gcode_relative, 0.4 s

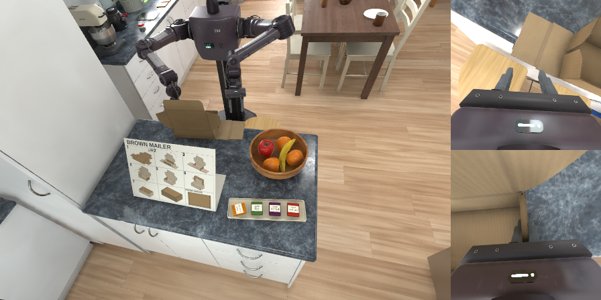R 664 -122 930, 49 3 -87, 6 -100 0, 9. L 511 198 952, 55 10 -83, 35 -93 12, 55. Base. Camera 1482 476 1885, -57 -23 -79, -22 97 -13

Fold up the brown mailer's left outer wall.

T1 G91 G1 X0.0 Y0.0 Z0.0 A0.0 B0.0 C0.0 S0.0
T2 G91 G1 X-9.3 Y-3.7 Z-51.3 A9.1 B-9.7 C-14.5 S54.7
